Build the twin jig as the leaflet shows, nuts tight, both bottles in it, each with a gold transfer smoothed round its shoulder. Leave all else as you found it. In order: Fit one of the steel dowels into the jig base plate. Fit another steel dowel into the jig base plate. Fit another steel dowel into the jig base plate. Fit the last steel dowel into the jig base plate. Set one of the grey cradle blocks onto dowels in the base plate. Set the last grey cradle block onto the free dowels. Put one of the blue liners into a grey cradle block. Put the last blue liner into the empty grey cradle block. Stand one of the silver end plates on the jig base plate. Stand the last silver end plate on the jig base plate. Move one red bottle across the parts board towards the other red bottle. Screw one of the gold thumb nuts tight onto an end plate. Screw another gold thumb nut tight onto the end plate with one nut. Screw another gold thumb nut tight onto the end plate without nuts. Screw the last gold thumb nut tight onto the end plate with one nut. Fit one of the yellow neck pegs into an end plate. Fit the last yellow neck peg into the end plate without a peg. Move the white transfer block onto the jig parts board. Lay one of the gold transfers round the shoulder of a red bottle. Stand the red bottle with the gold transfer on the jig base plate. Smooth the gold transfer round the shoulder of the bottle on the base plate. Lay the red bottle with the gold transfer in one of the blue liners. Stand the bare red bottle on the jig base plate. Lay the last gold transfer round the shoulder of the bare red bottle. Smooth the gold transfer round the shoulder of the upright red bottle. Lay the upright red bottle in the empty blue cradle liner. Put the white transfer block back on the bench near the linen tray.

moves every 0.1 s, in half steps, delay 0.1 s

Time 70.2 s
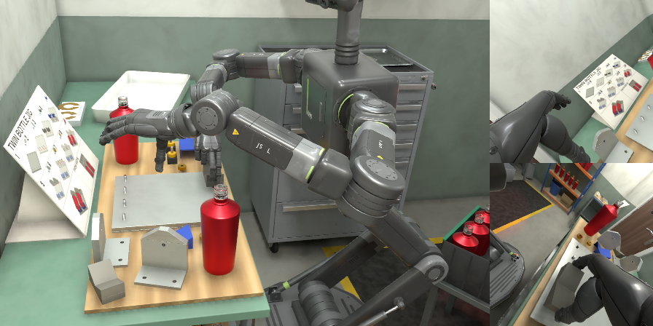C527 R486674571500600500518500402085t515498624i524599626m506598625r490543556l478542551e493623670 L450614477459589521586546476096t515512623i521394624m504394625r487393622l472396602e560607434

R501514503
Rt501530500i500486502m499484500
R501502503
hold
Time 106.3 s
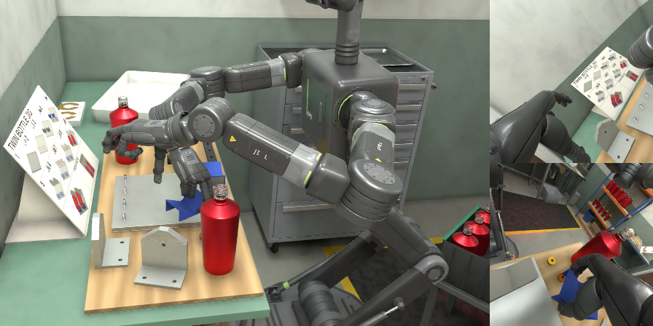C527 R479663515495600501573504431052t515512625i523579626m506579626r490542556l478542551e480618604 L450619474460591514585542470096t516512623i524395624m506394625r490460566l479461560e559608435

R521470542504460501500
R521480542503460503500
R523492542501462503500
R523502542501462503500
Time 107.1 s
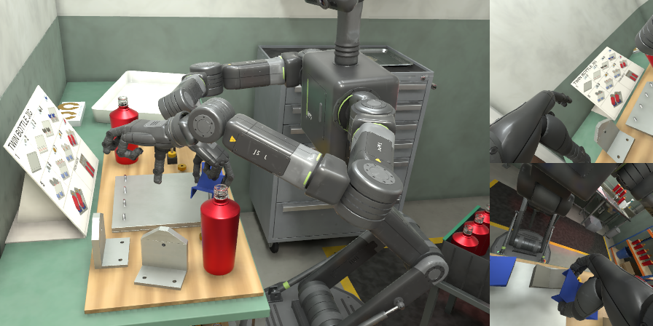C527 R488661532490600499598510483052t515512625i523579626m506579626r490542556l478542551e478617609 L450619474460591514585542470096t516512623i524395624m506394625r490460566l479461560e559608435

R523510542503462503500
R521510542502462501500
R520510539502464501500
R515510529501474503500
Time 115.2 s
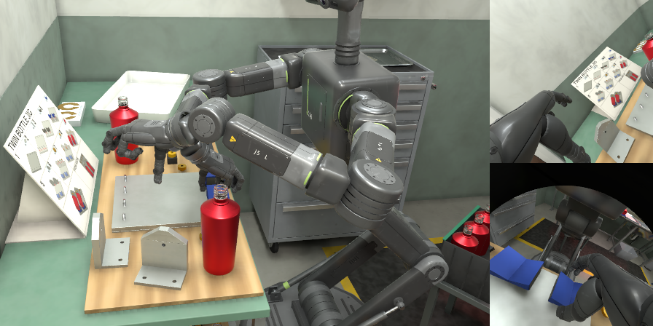C527 R491670541497598518599501510073t515503625i524591626m506591626r490541561l478539554e481620601 L450619474460591514585542470096t516512623i524395624m506394625r490460566l479461560e559608435

R500476506475522499500r500500502
R502480505479520499500r500500502l501500502
R502484505485514499500r500500502
R501488504490510498500r500500502l501500502
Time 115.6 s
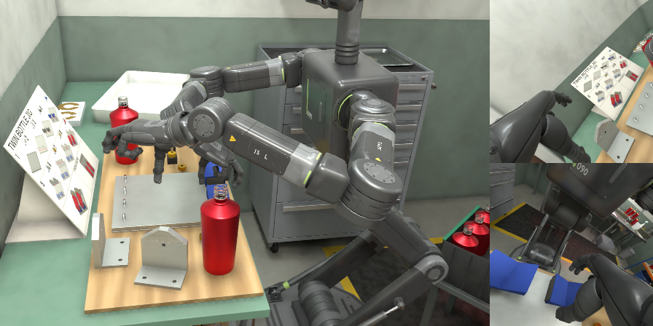C527 R491666541499600503600501496075t515502625i523591625m506591626r490541564l479539558e479621612 L450619474460591514585542470096t516512623i524395624m506394625r490460566l479461560e559608435

R501494504494506500500r500500502
hold
Rl500500501
hold
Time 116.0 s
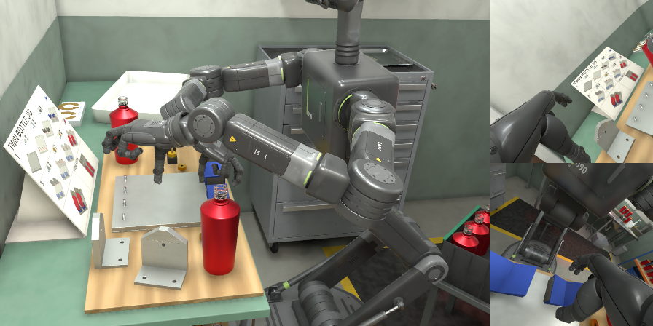C527 R491665541500600500600500493075t515502625i523591625m506591626r490541566l479539559e478621615 L450619474460591514586542470096t516512623i524395624m506394625r490460566l479461560e559608435

hold
Le500488500
Le507476498
Le511470498
Le509472499
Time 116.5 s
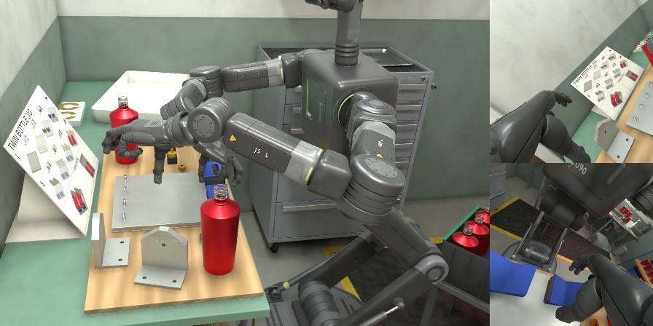C527 R491665541500600500600500493075t515502625i523591625m506591626r490541566l479539560e478621615 L450619474460591514585542470096t516512623i524395624m506394625r490460566l479461560e561604434

Le504472499
Re501494498 Le506474502
Re501496498 Le506474502
Le505470504
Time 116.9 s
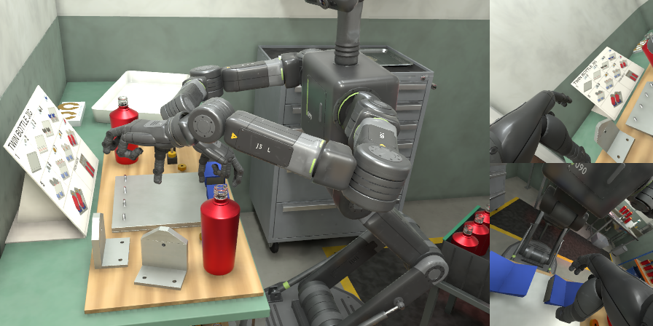C527 R491665541500600500600500493075t515502625i523591625m506591626r490541566l479539560e478621615 L450619474460591514585542470096t516512623i524395624m506394625r490460566l479461560e562598435

hold
Le504488501
hold
hold
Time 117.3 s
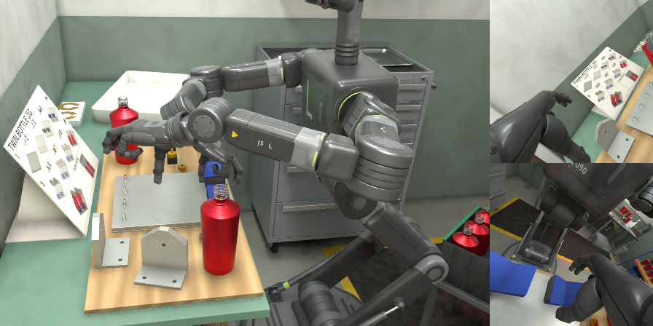C527 R491665541500600500600500493075t515502625i523591625m506591626r490541566l479539560e478621615 L450619474460591514585542470096t516512623i524395624m506394625r490460566l479461560e563595435

hold
R501496504 L501498504500498500500i500501500m500501500
R491490514498508499500 L493498508499494496500t499494501i500510501m500507500
R480482527498516499500 L483504511499490491500t499489501i500515501m500512500
R465476545500526500500e497486556 L465526519497482484500t500489501i500514501m500513500
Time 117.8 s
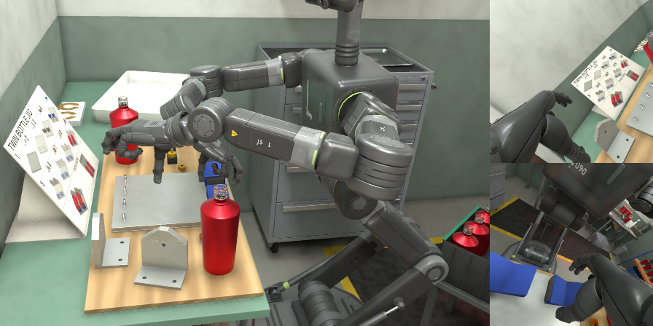C527 R490664543500600500599500489075t515502625i523591625m506591626r490541566l479539560e478621618 L449619475462591513587541472093t515508624i524402625m506398625r490460566l479461560e560593436

R455474558500534500500e497482571 L453552525496476477500t500488500i500513500m500512500
R449474564500540500500 L445564527496472475500t500488500i500512500m500512500
R449474564500540500500 L444570526496470475500t500488500i500511500m500512500
R450472563500538500500 L446568525496470475500t500488500i500512500m500512500
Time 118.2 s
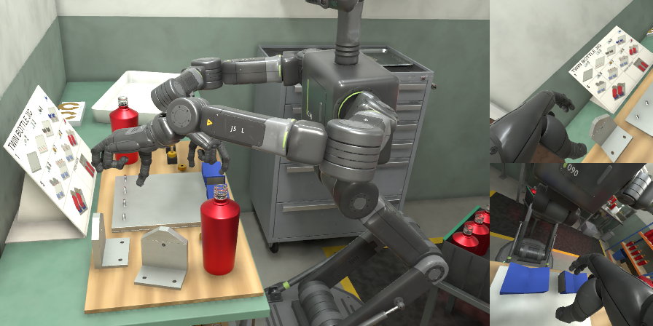C527 R480659555500600500594500465075t515502625i523591625m506591626r490541566l479539560e478618635 L439631479476597506596525488061t515493624i524419625m506414625r490460566l479461560e544589443

R450472563500538500500 L446568525497470473500t500489500i500505500m500512500e408492560
R450472563500540500500 L446566525496472475500t500490500i500505500m500505500e412496566
R450472563500540500500 L449562524496474477500t500497500i500502500m500504500
R449472564500538500500 L466552517497482484500t500497500m500502500
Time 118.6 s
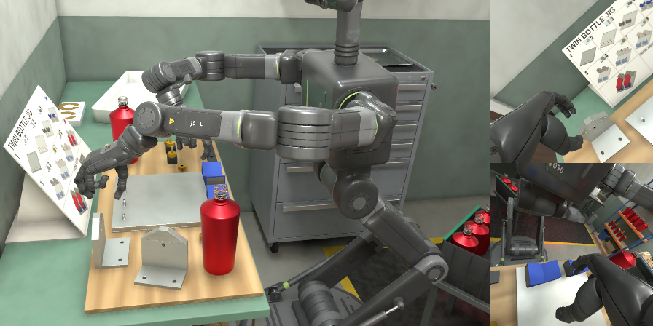C527 R469653568500600500580500439075t515502625i523591625m506591626r490541566l479539560e481615649 L427646483494600501599506508038t515480625i524428626m506426625r490460566l479461560e525588456

R449474564500538500500 L484540509499490491500t500495499i499504499m500504499r500500499
R450472563500540500500e519482552 L495520502t500498500i500501500m500501500r500499500
R450472561500540500500e519480547 L501508503500498500500i500499500
R451474559500538500500 L502502501
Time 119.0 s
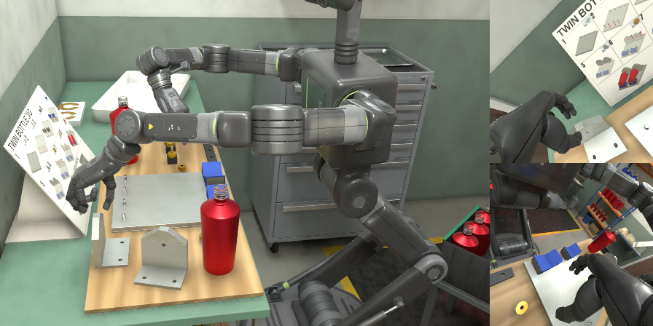C527 R457648581500600500559499419075t515502625i523591625m506591626r490541566l479539560e486612661 L424654485500600500599500515032t515477624i524430625m506429625r490460566l479461560e521591460

R454474556500536500500
R464482546502528501500
R476490532502520501500
R488494515
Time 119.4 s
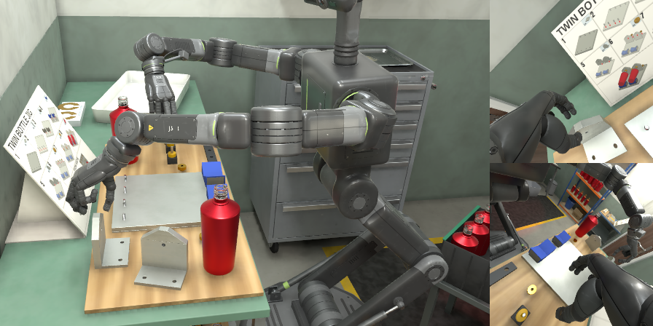C527 R448644592501600500538500408075t515502625i523591625m506591626r490541566l479539560e489610667 L424654486500600500599500516034t515478624i524429625m506429625r490459566l479461560e520592460

hold
hold
hold
hold
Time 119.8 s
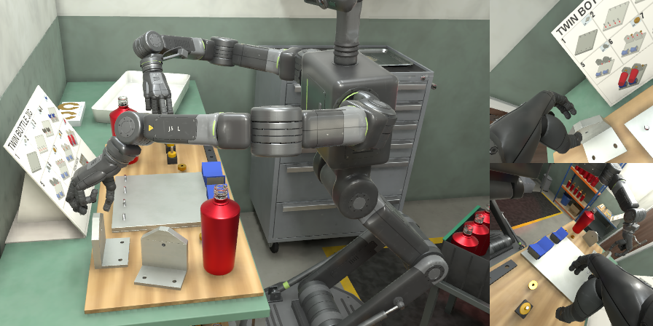C527 R447644593500600500536500407075t515502625i523591625m506591626r490541566l479539560e489610667 L424654485500600500599500516034t515478624i524429625m506429625r490459566l479461560e520592460

hold
R503498499
R503498497
hold
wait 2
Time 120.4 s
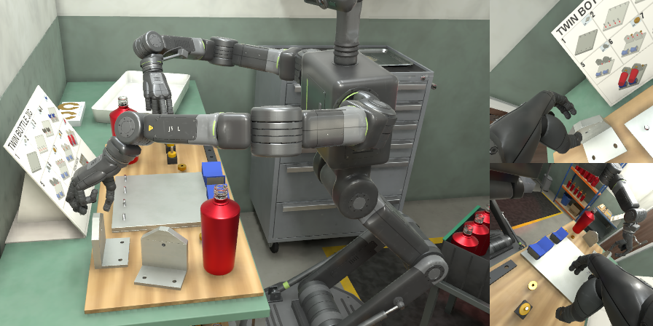C527 R447644593500600500536500407075t515502625i523591625m506591626r490541566l479539560e489610667 L424654485500600500599500516034t515478624i524429625m506429625r490459566l479461560e520592460

L503516499
L503534497e495512502
L503542497e494510504
L503536499e497514501
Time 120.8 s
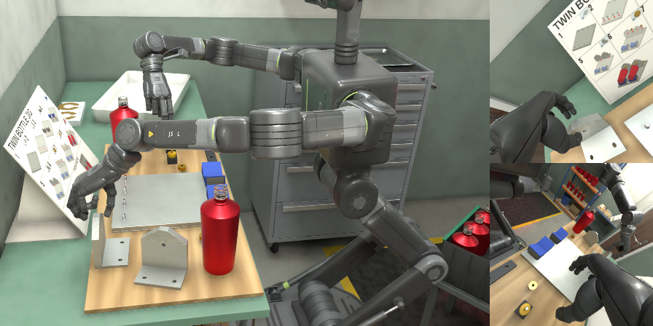C527 R447644593500600500536500407075t515502625i523591625m506591626r490541566l479539560e489610667 L424660485500600500599500516034t515478624i524429625m506429625r490459566l479461560e520593460

L504534499e496518501
L503526499
L502516501
hold
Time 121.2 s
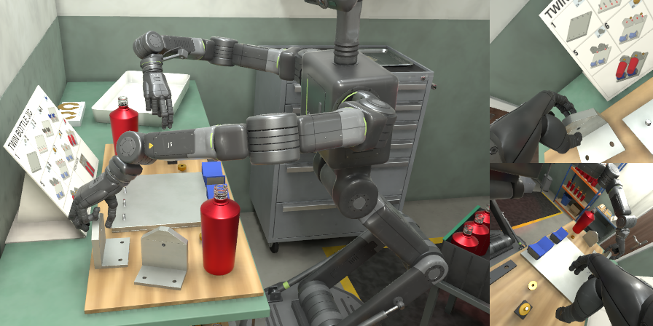C527 R447644593500600500536500407075t515502625i523591625m506591626r490541566l479539560e489610667 L424666485500600500599500516034t515478624i524429625m506429625r490459566l479461560e519596460

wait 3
Lt500497500i500502500m500502500
Lt500495500i500505500m500505500
Lt500495500
Lt500495500i500505500m500505500
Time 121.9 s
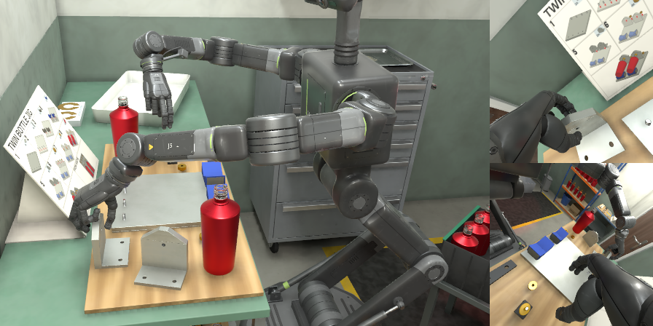C527 R447644593500600500536500407075t515502625i523591625m506591626r490541566l479539560e489610667 L424666485500600500599500516027t515474624i524432625m506432625r490459566l479461560e519596460

Lt500495500i500505500m500505500
Lt500496500i500505500m500505500
Lt500496500i500505500m500505500
Lt500495500i500505500m500505500
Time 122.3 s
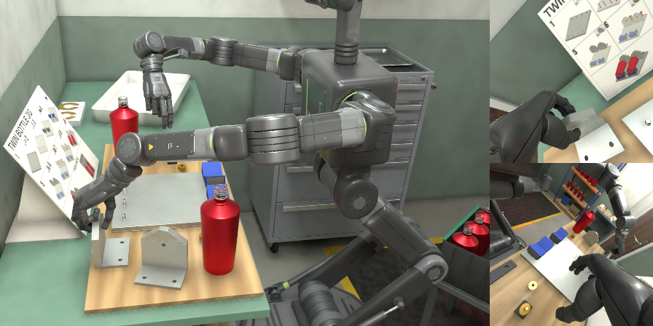C527 R447644593500600500536500407075t515502625i523591625m506591626r490541566l479539560e489610667 L424666485500600500599500516016t515469625i524438625m506438625r490459566l479461560e519596460

Lt500500499i500505500m500505500
Lt500498499i500501499m500501499
Lt501486496i499505498m500505497r500500498l500500499
Lt503474491i498509496m499509495r500500497l500500497
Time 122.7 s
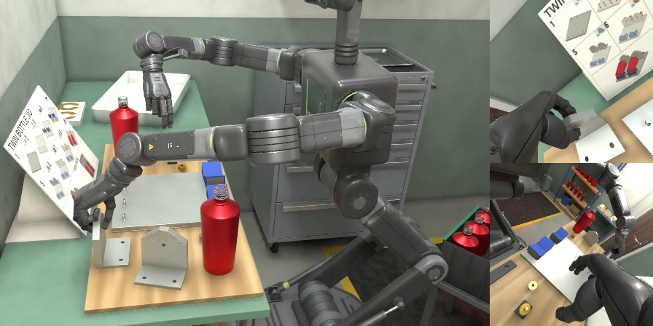C527 R447644593500600500536500407075t515502625i523591625m506591626r490541566l479539560e489610667 L424666485500600500599500516013t515469624i524441625m506441625r490459566l479461560e519596460

Lt504468487i497513495m499512494r500500497
Lt503470487m499513494r500500497l501500497
Li498514495r500500497
Lr500500497l501499498
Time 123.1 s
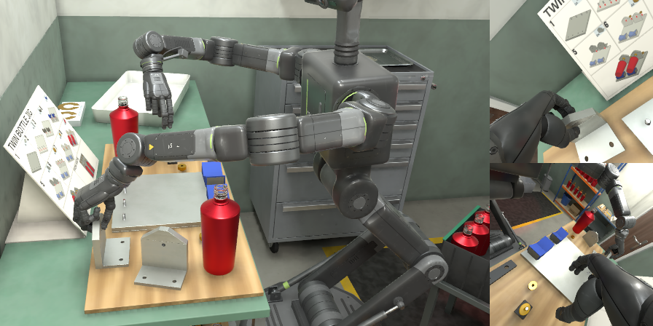C527 R447644593500600500536500407075t515502625i523591625m506591626r490541566l479539560e489610667 L424666485500600500599500515010t515466624i523441625m506441625r490459562l479461556e519596460

Lt503472488r500500497l500500498
L502494501
L502478501r500499497l500500498
L505458504499504502500
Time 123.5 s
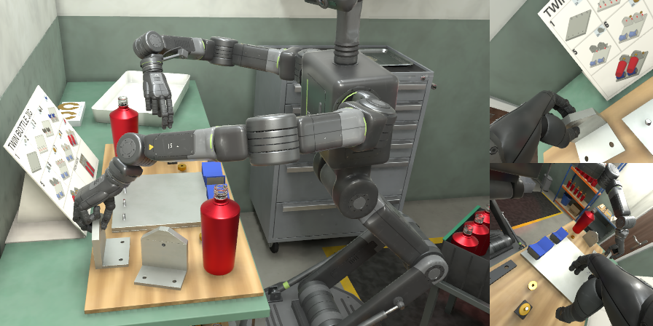C527 R447644593500600500536500407075t515502625i523591625m506591626r490541566l479539560e489610667 L424666485501600500599500516010t515466624i524441625m506441625r490460559l479460554e519596460

L511448521499514502500
L521448542500526500500i497514494r499499498l500499499
L526452556500532500500
L527456561500536500500
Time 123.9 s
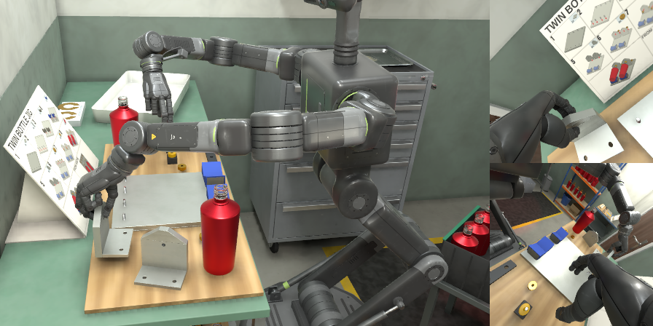C527 R447644592500600500536500407075t515502625i523591625m506591626r490541566l479539560e489610667 L426657491500600500600500503010t515466624i523441625m506441625r490458557l479459552e522592458

L529462562500538500500r500499499l500499499e505484498
L529462562500538500500
L529462560501536498500
L529460562501536498500
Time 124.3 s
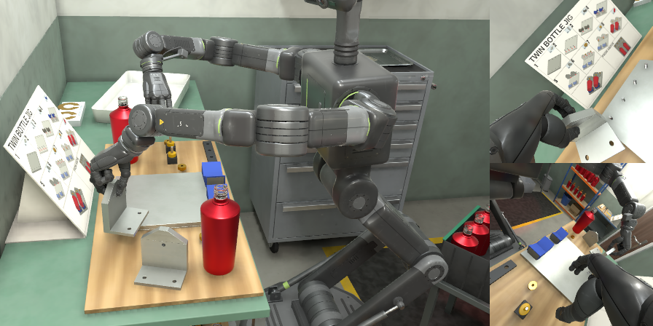C527 R447644593500600500536500407075t515502625i523591625m506591626r490541566l479539560e489610667 L432650503499600499597500476010t515466624i523441625m506441625r490457556l478458551e523589458

L529464562500536500500
L529470562502538501500
L529486560501538498500
L529500560500536500500e485512512
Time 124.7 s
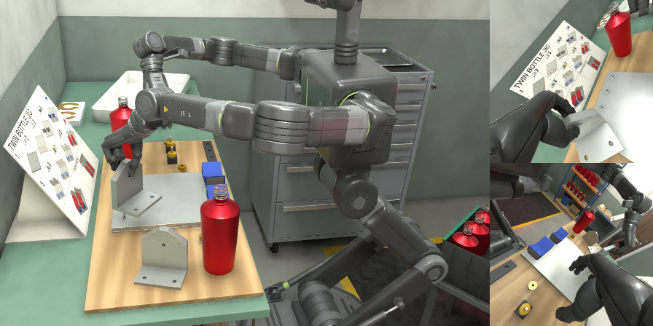C527 R447644593500600500536500407075t515502625i523591625m506591626r490541566l479539560e489610667 L438644516500600500587500450010t515466624i523441625m506441625r490457556l478458551e522590459

L529512562500536500500e484512514
L529518560500536500500e482518515
L529520560500538500500e479522518
L529520560501538498500e478526520
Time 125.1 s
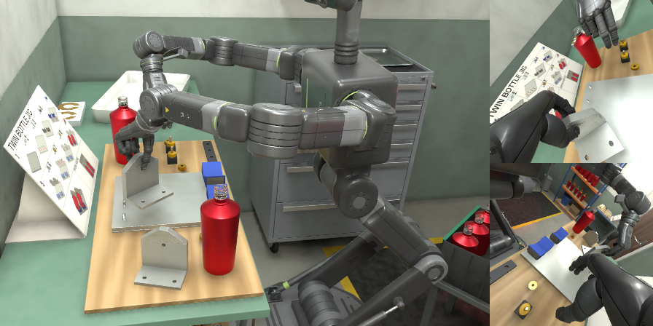C527 R447644593500600500536500407075t515502625i523591625m506591626r490541566l479539560e489610667 L443648529499600499570500429010t515466624i523441625m506441625r490457556l478458551e518594462

L529518560502536501500e477524522
L529522560502536501500e477528523
L528522557500536500500e475528527
L524518551500532500500e477524528
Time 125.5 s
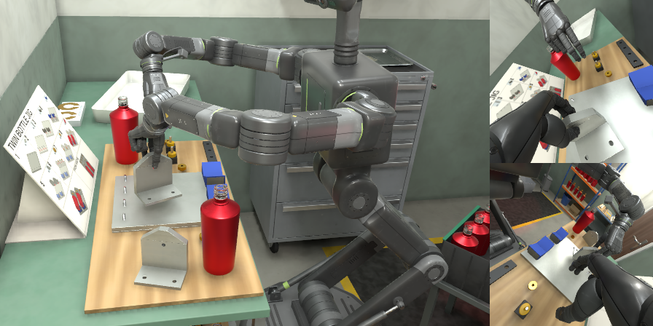C527 R447644593500600500536500407075t515502625i523591625m506591626r490541566l479539560e489610667 L449653542499600500548500413010t515466624i523441625m506441625r490457556l478458551e514599466

L519520537500522500500e484522520
L512522519500512500500e488516515
L505514504
L504506499
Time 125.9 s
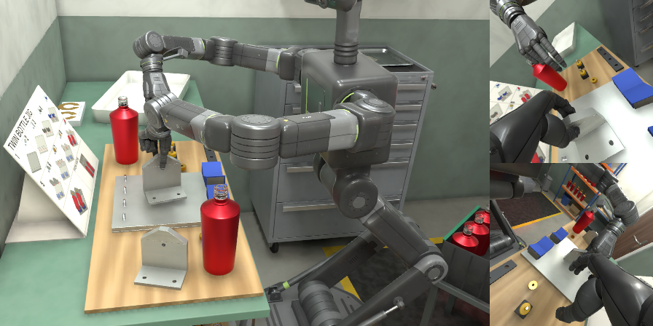C527 R447644593500600500536500407075t515502625i523591625m506591626r490541566l479539560e489610667 L452659549499600500536500407010t515466624i523441625m506441625r490457556l478458551e511602469

hold
hold
hold
hold
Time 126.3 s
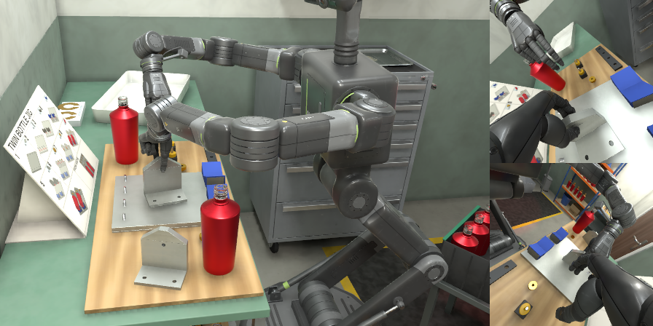C527 R447644593500600500536500407075t515502625i523591625m506591626r490541566l479539560e489610667 L452660549499600500536500407010t515466624i523441625m506441625r490457556l478458551e511603469

hold
L503498499
L503504499
L503508499
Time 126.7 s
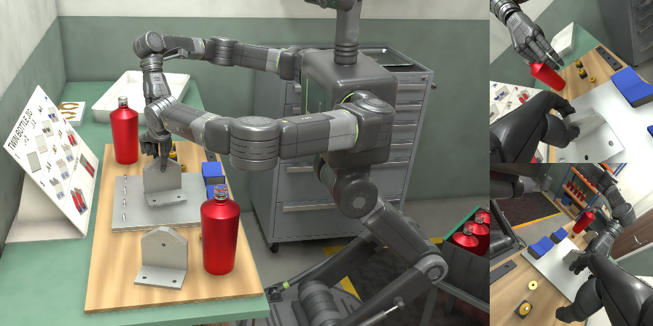C527 R447644593500600500536500407075t515502625i523591625m506591626r490541566l479539560e489610667 L452660549499600500536500407010t515466624i523441625m506441625r490457556l478458551e511603469

L503506499
hold
hold
L503498499t501478492i499511496m500510495
Lt500493498i500504499m500504499
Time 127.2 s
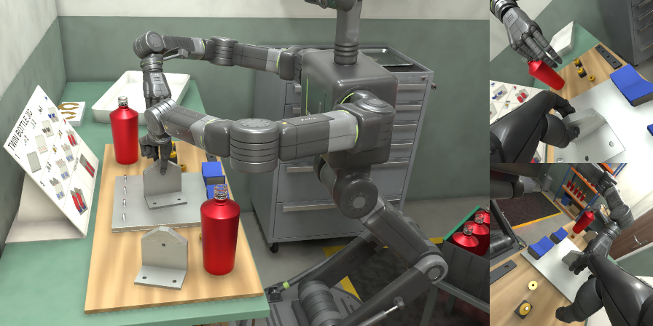C527 R447644593500600500536500407075t515502625i523591625m506591626r490541566l479539560e489610667 L452662549499600500536500407010t515466624i523441625m506441625r490457556l478458551e511604469

L503496499t500501500i500499500m500499500
Lt500501500i499498500
L503496499t500501500i499498500m500498500
L502492501t500501500i500497500m500498500
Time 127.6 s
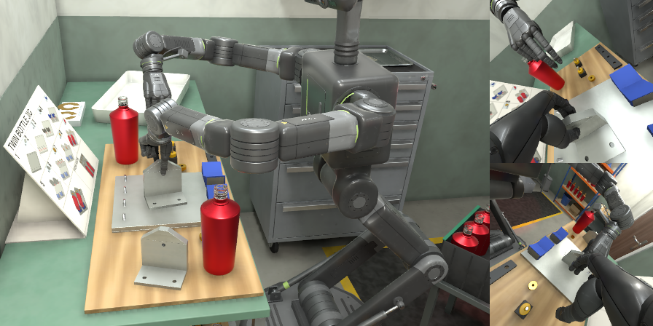C527 R447644593500600500536500407075t515502625i523591625m506591626r490541566l479539560e489610666 L452662549499600500536500407015t515469625i523439625m506439625r490457556l478458551e511604469

L502482501t500505499i500494500m500494500r500501502l500501501
L503472499t501511499i500489500m500489500
L503462499t501513499i500490500m500489500r500500505l501502505
L503458499t500507500r500501504l501501503
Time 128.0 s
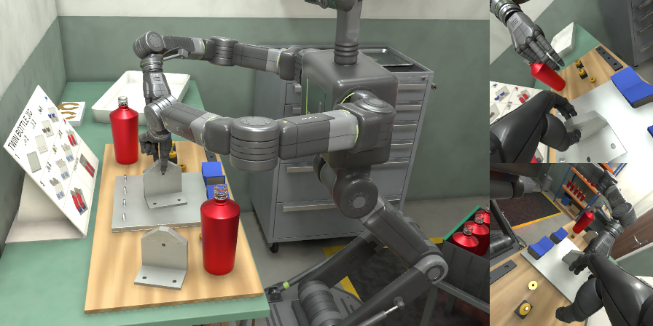C527 R447644593500600500536500407075t515502625i523591625m506591626r490541566l479539560e489610666 L452658549499600500536500407031t515477624i523430625m506431625r490458557l478459552e511602469

L503462499i501497500r500501507l501501506
L503470499
L503482499r500501504l500501504
hold
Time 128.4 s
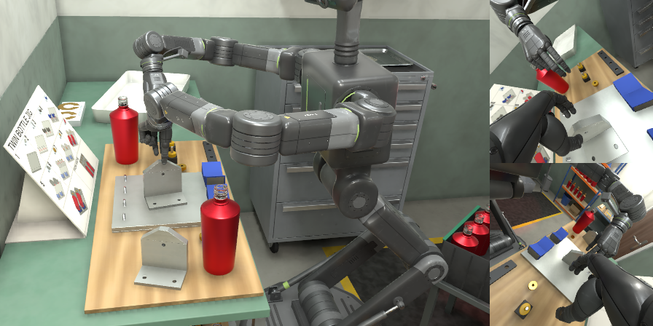C527 R447644593500600500536500407075t515502625i523591625m506591626r490541566l479539560e489610666 L452651549499600500536500407040t515481624i524426625m506426625r490459565l479461558e512599469

hold
R503490486t500502500i500496500m500498499 L506488479501494503500e512490483
R506484470t500508500i500491500m500492499 L508476454505486504500e532484458
R510488442t500511500i500487500m500488500 L512466426508478507500e553482436
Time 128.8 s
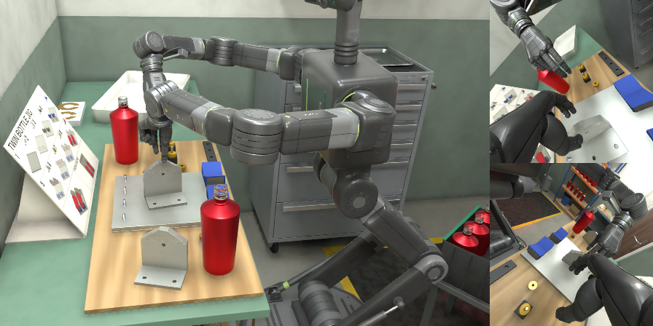C527 R447643591500600500536500407072t515503625i523589625m506590625r490541566l479539560e488609665 L452649547498600500538501408040t515481624i524426625m506426625r490460566l478461560e515597465

R513502417t500511500i500487500m500488500 L518464409509472510500
R511510404500502500500t500510500i500489500m500488500 L520460399510468512500
R511512404t500510500i500495500m500495500e473500439 L519462396510468512500
R511510404t500504500i500497500m500495500e475498435 L519460396510468512500
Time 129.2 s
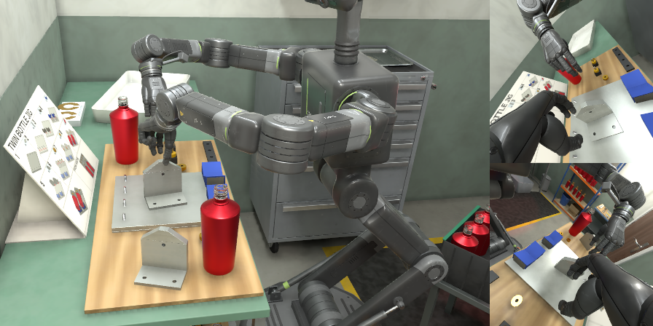C527 R449644574501600500535500406043t515516625i523573625m506575625r490541566l479539560e483610654 L455642527490599506556511418040t515481624i524426625m506426625r490460566l478461560e531595449

R511510404t500503500e478502432 L519460396511468510500
R512510409m500499500e480502431 L518460398511468510500
R511510417t500508498i500496499m500496499r500500499l500501499e486500438 L519460401511468510500
R509514446t500502500i500499500m500499500r500499500l500501500 L519460401509466512500
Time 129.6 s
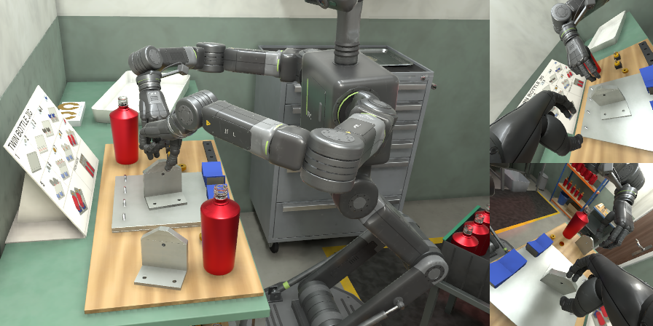C527 R451646554501600500535500406036t515521625i523571625m506572625r490541566l479539560e478609639 L458634505480597511573522435040t515481624i524426625m506426625r490460566l478461560e551597438

R505518474t501508499i500497500m500496499r500500499l500500499 L519458401509466512500
R502514494t500498501i500502501m501501501r500500501l501500501 L519460401511468510500
R502506501 L517460402511468510500
L516462404509468512500
